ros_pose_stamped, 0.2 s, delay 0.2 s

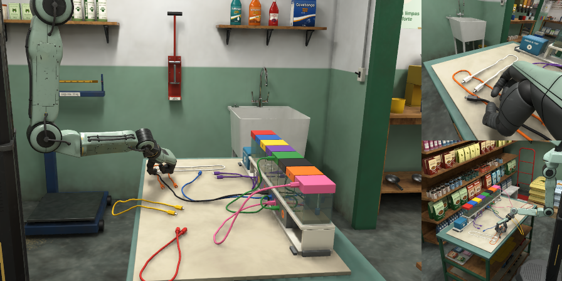R 461 189 38, -8 49 -87, 96 26 5, 5, tips 22 39 129, 24 74 130, 8 52 90, -13 48 80. Base. Camera 31 -1440 595, 37 90 -24, 93 -37 2
pose: {position: {x: 0.4612, y: 0.1891, z: 0.0385}, orientation: {x: -0.583, y: -0.771, z: -0.176, w: 0.187}}
gripper: {position: 0.0047}
thumb: {thumb_x: 0.0220, thumb_y: 0.0392, thumb_z: 0.1289}
index: {index_x: 0.0238, index_y: 0.0737, index_z: 0.1304}
middle: {middle_x: 0.0081, middle_y: 0.0524, middle_z: 0.0898}
ring: {ring_x: -0.0134, ring_y: 0.0485, ring_z: 0.0799}
base: {forward: 0.0000, left: 0.0000, turn_left: 0.000}

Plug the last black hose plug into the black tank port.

pose: {position: {x: 0.4635, y: 0.2201, z: 0.0188}, orientation: {x: -0.577, y: -0.779, z: -0.167, w: 0.179}}
gripper: {position: 0.0046}
thumb: {thumb_x: 0.0216, thumb_y: 0.0386, thumb_z: 0.1289}
index: {index_x: 0.0234, index_y: 0.0742, index_z: 0.1302}
middle: {middle_x: 0.0081, middle_y: 0.0518, middle_z: 0.0894}
ring: {ring_x: -0.0136, ring_y: 0.0488, ring_z: 0.0799}
base: {forward: 0.0002, left: 0.0000, turn_left: 0.000}
